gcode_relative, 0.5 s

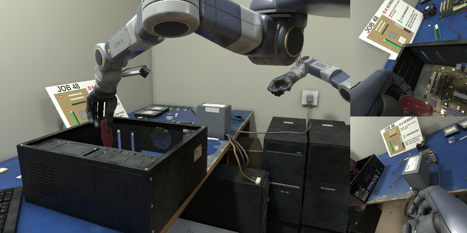R 501 -244 217, -61 62 -49, 78 59 -22, 7, tips 17 31 106, 18 63 108, 6 44 74, -10 40 66, -21 39 59. L 412 541 189, -2 7 -100, -100 -3 2, 23, tips 14 -29 124, 22 -66 125, 4 -68 125, -13 -62 121, -28 -65 109. Base. Camera -416 692 411, 88 -41 -24, -42 -91 -2

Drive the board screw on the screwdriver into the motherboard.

T2 G91 G1 X-0.6 Y0.0 Z-4.5 A0.0 B0.0 C0.0 S7.4
T2 M100 (thumb) 0.9 0.2 -1.0
